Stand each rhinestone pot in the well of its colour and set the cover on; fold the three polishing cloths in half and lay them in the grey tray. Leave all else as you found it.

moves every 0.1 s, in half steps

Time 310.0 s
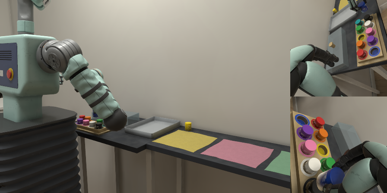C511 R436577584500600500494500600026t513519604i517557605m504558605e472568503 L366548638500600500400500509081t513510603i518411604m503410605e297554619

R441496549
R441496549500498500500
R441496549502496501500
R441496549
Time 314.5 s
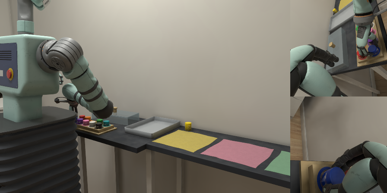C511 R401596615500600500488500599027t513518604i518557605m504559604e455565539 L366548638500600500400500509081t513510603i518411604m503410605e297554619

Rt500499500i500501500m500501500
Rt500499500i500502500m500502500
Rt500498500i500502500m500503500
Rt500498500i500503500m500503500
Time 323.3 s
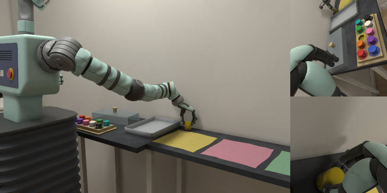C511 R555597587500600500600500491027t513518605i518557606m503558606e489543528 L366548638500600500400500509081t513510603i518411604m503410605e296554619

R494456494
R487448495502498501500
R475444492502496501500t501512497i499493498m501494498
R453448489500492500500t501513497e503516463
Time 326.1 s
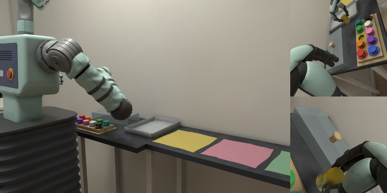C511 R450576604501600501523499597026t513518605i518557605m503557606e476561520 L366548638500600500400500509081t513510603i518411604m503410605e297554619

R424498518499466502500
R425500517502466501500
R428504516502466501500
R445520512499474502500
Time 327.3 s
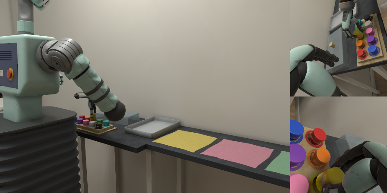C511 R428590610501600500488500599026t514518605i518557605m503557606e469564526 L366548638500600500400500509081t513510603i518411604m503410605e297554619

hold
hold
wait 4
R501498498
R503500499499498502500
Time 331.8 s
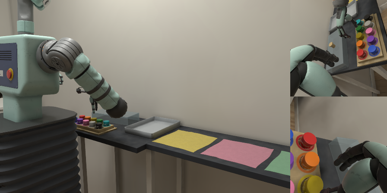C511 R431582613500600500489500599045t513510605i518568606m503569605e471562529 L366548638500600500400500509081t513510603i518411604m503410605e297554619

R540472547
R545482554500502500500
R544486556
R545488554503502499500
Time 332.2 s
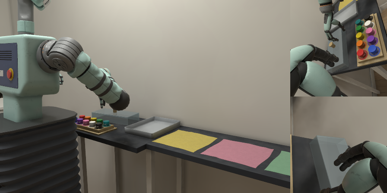C511 R440579626500600499490501599045t513510605i518568606m503569605e473555537 L366548638500600500400500509081t513510603i518411604m503410605e297554619

R547488555503504499500
R544492551
R542498548
R536504542
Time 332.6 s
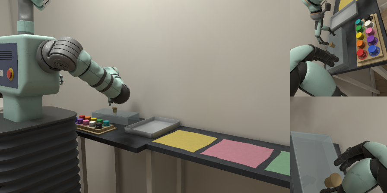C511 R449578636499600499492501600045t513510605i518568606m503569605e473549544 L366548638500600500400500509081t513510603i518411604m503410605e296554619

R529506533
R522506522
R515506514
hold
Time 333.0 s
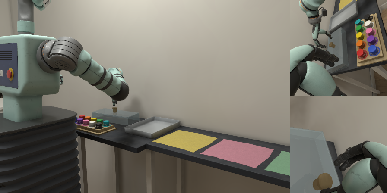C511 R454580643500600500492500600045t513510605i518568606m503569605e472547548 L366548638500600500400500509081t513510603i518411604m503410605e296554619

hold
hold
R501504498
R501512498500502500500
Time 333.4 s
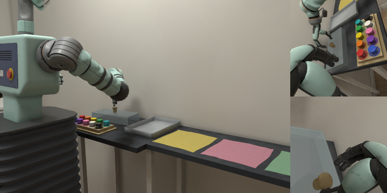C511 R454582643500600500492500600045t513510605i518568606m503569605e472547548 L366548638500600500400500509081t513510603i518411604m503410605e296554619

R501518498
R499522497
R499526497
R499526497
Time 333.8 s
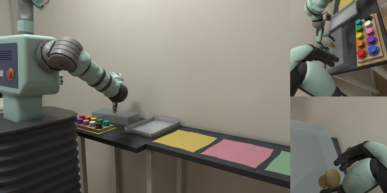C511 R454587643500600500492500600045t513510605i518568606m503569605e470549548 L366548638500600500400500509081t513510603i518411604m503410605e296554619

R499520497
R499514497
hold
hold
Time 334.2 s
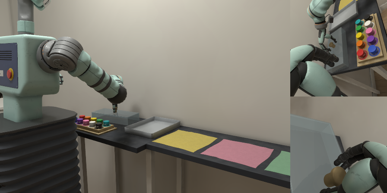C511 R454590643500600500492500600045t513510605i518568606m503569605e469550547 L366548638500600500400500509081t513510603i518411604m503410605e296554619

hold
Rt500505500i500495500m501495500
hold
R501498498i500495500m500495500
Rt500505500i500494500m500495500
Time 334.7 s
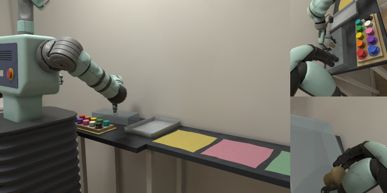C511 R454590643500600500492500600036t513515605i518563606m504564605e469550547 L366548638500600500400500509081t513510603i518411604m503410605e296554619

Rt500505500i500494500m500495500
Rt500505500i500494500m500495500
Rt500505499i500493499m500495500
Rt500506499i500493499m500495500
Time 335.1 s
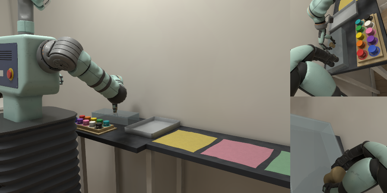C511 R454590643500600500492500600025t513520605i518556606m504558605e469550547 L366548638500600500400500509081t513510603i518411604m503410605e296554619

Rt500505500i500494500m500495500
Rt500499500m500495500
Ri500501500m500495500
Rm500495500
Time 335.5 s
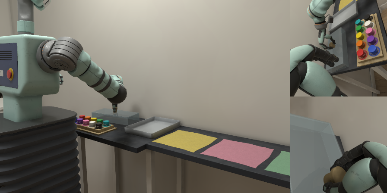C511 R454590643500600500492500600019t513521605i518552605m504552605e469550547 L366548638500600500400500509081t513510603i518411604m503410605e296554619

Rt500502500i499498500m500500499
Rt500510498i499493498m500498498
R500496496t501514497i499490497m500497498
Rt501512497i500492497
Rt501513497i500491497m500496499
Rt501514496i499490497m500495499
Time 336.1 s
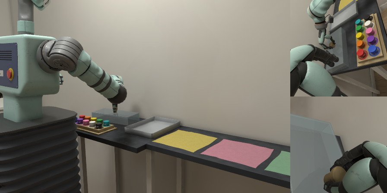C511 R454590643500600500492500600015t513523604i518551605m503551605e469550547 L366548638500600500400500509081t513510603i518411604m503410605e296554619

Ri499489496m500495498
Rt501515495
hold
R499494497t501516495i499489496
R499488497
R499480497t501517495i499488496m501495498
R500474496
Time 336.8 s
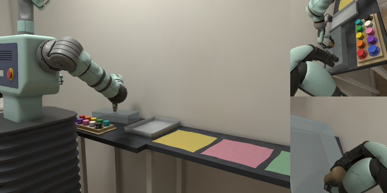C511 R454589643500600500493500600015t513523604i517551605m503551605e470549547 L366548638500600500400500509081t513510603i518411604m503410605e296554619

R499468497t502518494i500487495m501494498
R499462497t502520493i500486494m500493497
R499454497
R499450495
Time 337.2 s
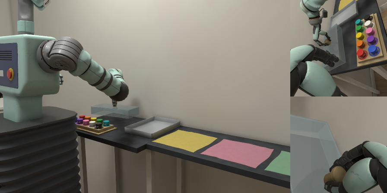C511 R454580643500600500492500600014t513524604i519550605m503551605e471547548 L366548638500600500400500509081t513510603i518411604m503410605e296554619

R493450489
R487456479500502500500
R479468469
R473482463500504500500
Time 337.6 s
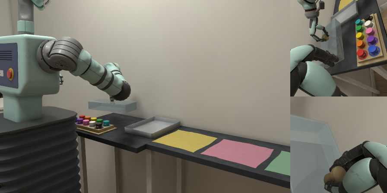C511 R450573638500600500494500600014t513524604i519550605m503551605e474546547 L366548638500600500400500509081t513510603i518411604m503410605e296554619

R470490459
R469496458500504500500
R469498458
R469496458500504500500
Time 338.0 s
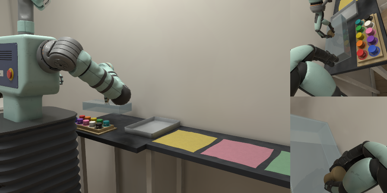C511 R444572629500600501497499600014t512524604i519550605m503551605e474550542 L366548638500600500400500509081t513510603i518411604m503410605e296554619

R469496458
R469498458499502502500
R470496459499504502500
R470496459
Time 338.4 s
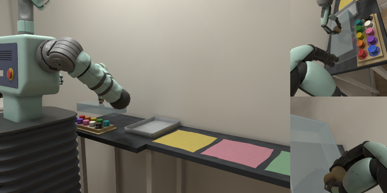C511 R437572621500600501500499600014t512524604i519550605m503551605e473554538 L366548638500600500400500509081t513510603i518411604m503410605e296554619

R469496458498504499500
R469496458
R469496458500504500500
R469498458
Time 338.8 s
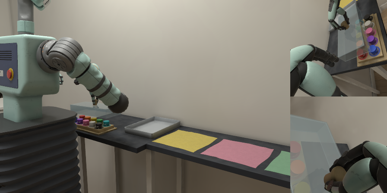C511 R431572613500600501502499600014t512524604i519550605m503551605e472558535 L366548638500600500400500509081t513510603i518411604m503410605e296554619

R471496462499502502500t504520493i498486494
R474498466499502502500
R481502473500502500500
R488510481498502499500
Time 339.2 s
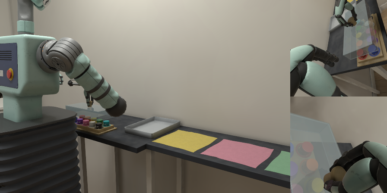C511 R425573606500600501504499600014t514524604i519550605m503551605e470561532 L366548638500600500400500509081t513510603i518411604m503410605e297554619

R493512489
R497510494
R500506496
hold
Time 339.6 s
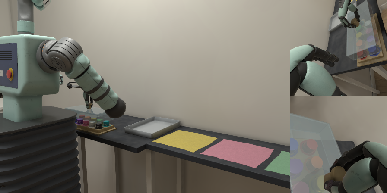C511 R424576605500600500505500600014t514524604i519550605m503551605e469562531 L366548638500600500400500509081t513510603i518411604m503410605e297554619

hold
R499496497
hold
R499500497
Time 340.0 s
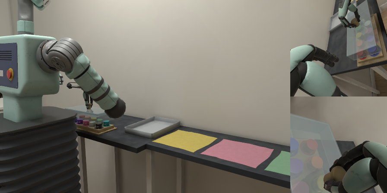C511 R424576605500600500504500600014t514524604i519550605m503551605e469562531 L366548638500600500400500509081t513510603i518411604m503410605e297554619

R501504498503500499500
R501506498
R501506498503500499500
R500506500
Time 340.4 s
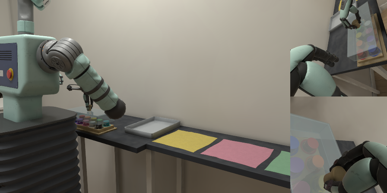C511 R424578605501600501504499600014t514524604i519550605m503551605e469563529 L366548638500600500400500509081t513510603i518411604m503410605e297554619

R500506500503500499500
R499506497
R499506497502500501500
R499506497
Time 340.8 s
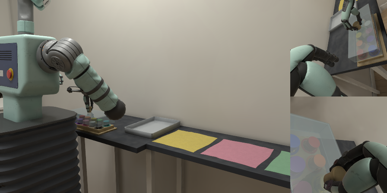C511 R424581605501600503504497600014t514524604i519550605m503551605e469563528 L366548638500600500400500509081t513510603i518411604m503410605e297554619

R499506497
R501506498
R501506498
R500506496
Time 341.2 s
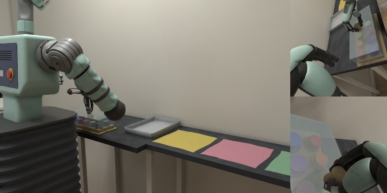C511 R424583606501600503504497600014t514524604i519550605m503551605e469564527 L366548638500600500400500509081t513510603i518411604m503410605e297554619

R500506496
R501506498
R501508498
R499508497t501520493i498485494
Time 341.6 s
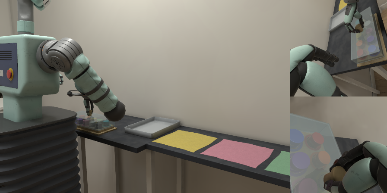C511 R424586606501600503505497600014t514524604i519550605m503551605e469564526 L366548638500600500400500509081t513510603i518411604m503410605e297554619

R499506497
R499506497
R500506496
R500506496
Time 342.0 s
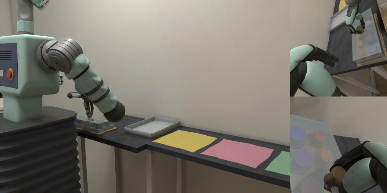C511 R424588605501600503504497600014t513524604i519550605m503551605e469565525 L366548638500600500400500509081t513510603i518411604m503410605e297554619

R501506498
R501504498
R499496497
hold
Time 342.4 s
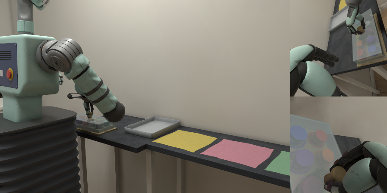C511 R424589605501600503504497600014t513524604i518550605m503551605e469565525 L366548638500600500400500509081t513510603i518411604m503410605e297554619

R501496498
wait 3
R499498497t502517495i498487495m501495498
Rt501507498i499495498m500498499
Rt500499500i501500500m500501500
R501498498t500499500i501501500
Rt500499500i500501500m500502500
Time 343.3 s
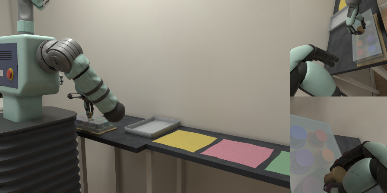C511 R424589606501600503504497600017t513522604i519551605m503552605e469565525 L366548638500600500400500509081t513510603i518411604m503410605e297554619

Rt500498500i500502500m500502500
Rt500496500i500505500m500505500
Rt500490500i500513500m500511500
Rt500486500i500517500m500515500
Rt500487500i499515500m500515500
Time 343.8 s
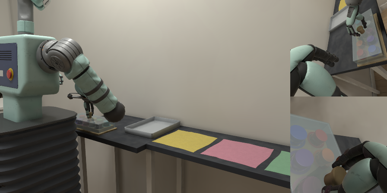C511 R424589606501600503504497600037t513513604i519563606m503563605e469565525 L366548638500600500400500509081t513510603i518411604m503410605e297554619

Rt500493500
hold
Ri500502500
hold
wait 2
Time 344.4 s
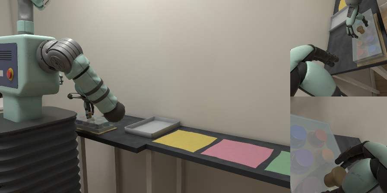C511 R424589606501600503504497600054t512506604i518573606m503572605e469565525 L366548638500600500400500509081t513510603i518411604m503410605e297554619

R499484497t500502500i500501500 L514500496t500496501i500504501m500504500
R499472497500498500500t500507500i500497500m500498500 L528504496500502500500t500490501i500510501m500510500
R501460498498496499500t500502500i500499500 L541506496500504500500t500489501i500512501m500512500
R504448498497494501500t500505500i500497500 L555508497500504500500t500487500i500512500m500512500
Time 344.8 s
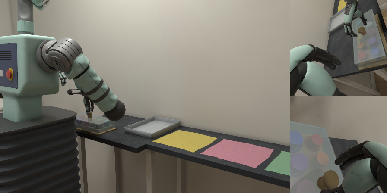C511 R424582605501600502502498600049t513510604i518571606m503571605e469564527 L373550638500600500401500511066t513500605i518422606m503421605e301555622

R509448496497486501500t500498500i500499500 L569512497500504500500t500497500i500499500m500501500e565520524
R517454494497478501500 L581514496501506498500t500491500i500505500m500503500
R523468493499476502500 L586514495501506498500t500497500i500502500m500502500
R526482492500474500500 L586516495501506498500t500496500m500505500e581520513
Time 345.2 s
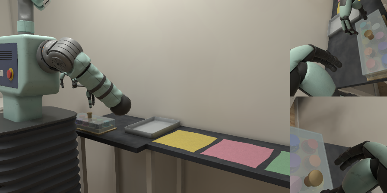C511 R428574605500600501486499599049t512508604i518570606m503571605e475559529 L391554638499600500401499515055t513493605i518427606m503425605e316558627

R526490492500472500500 L585516494501506498500i500503500m500505500e586522504
R526494492500472500500 L585516494501506498500t500488499i500507500e586520499
R524496491500474500500 L584516496501506498500t500499500i500501500e584516496
R525496494500474500500 L584514496501506498500t500494500i500503500m500503500e584514491
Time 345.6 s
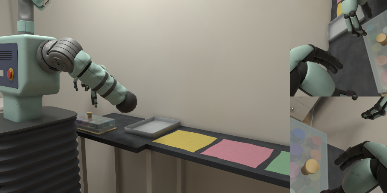C511 R433573603500600501468499595050t512508604i518570606m503571605e481555525 L407558638499600500402500520044t513487604i518431606m504429605e334562628

R526496495500472500500 L584516496501506498500t500505500i500498500m500501500e584510487
R526496492500472500500 L584516496501506498500e580508482
R526496492500474500500 L584516496501506498500m500499500e579504479
R525496494500474500500 L584516496501506498500e578500478
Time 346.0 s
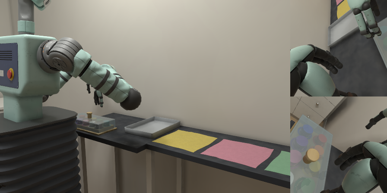C511 R440573602500600501447499585050t512508604i518570606m503571605e486551522 L429563638499600499403499525049t513491604i518429606m504430605e352563626

R525496494500474500500 L584516496501506498500e576494477
R523496493498472499500 L584516496501506498500e568488482
R523494493500472500500 L584516496501506498500e557476498
R525494494500474500500 L584516496501506498500e546466513
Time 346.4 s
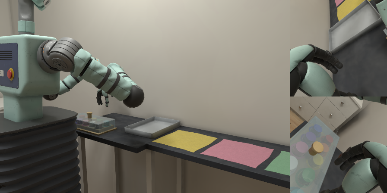C511 R446573601500600501430499571050t512508604i518570606m503571605e489548520 L448567637499600499405499530050t513491604i518429606m504430605e367559623

R525496494500474500500 L583516497502506497500e545460515
R522496494500474500500 L580516498502506497500e546456516
R520496493498476499500 L571514498502504497500e544458512
R517496494498480499500 L559510498501504498500e539458509
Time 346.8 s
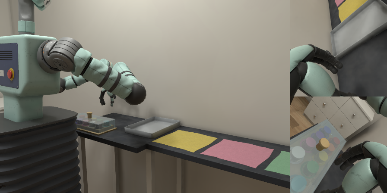C511 R451572600500600500418500557050t512508604i518570606m503571605e490545521 L465571637499600500406499534050t513492604i518429606m504430605e377550627

R514496496500486500500 L543506498e529462510
R508496498500490500500 L531504499499502497500e520470509
L514500499e510484506
hold
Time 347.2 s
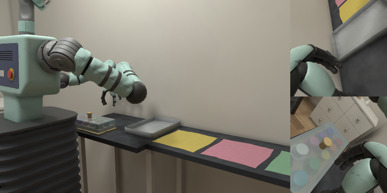C511 R453572600500600500414499552050t512508604i518570606m503571605e491544521 L471572637499600500407500536050t513492604i518429606m504430605e381543629

L497498501501500498500
hold
L497496498
hold
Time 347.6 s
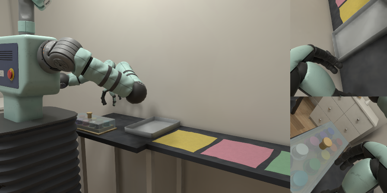C511 R453572600500600500414500552050t512508604i518570606m503571605e491544521 L471572637500600500407500536050t513492604i518429606m504430605e381543629

hold
hold
hold
R496498500
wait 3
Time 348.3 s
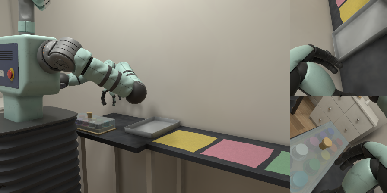C511 R452572600500600500414500552050t512508604i518570606m503571605e491544521 L471572637500600500407500536050t513492604i518429606m504430605e381544629

B501497499
B502490495
B505480491
B508469486
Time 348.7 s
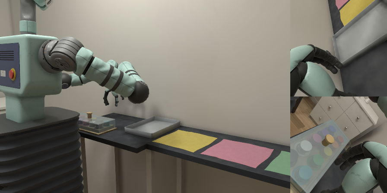C511 R458572596500600500415500553050t512508604i518570606m503571605e495544518 L477572633501600500407501538050t513492604i518429606m504430605e387544627

B510459481
B511451478
L503498495 B512445475
B514440473
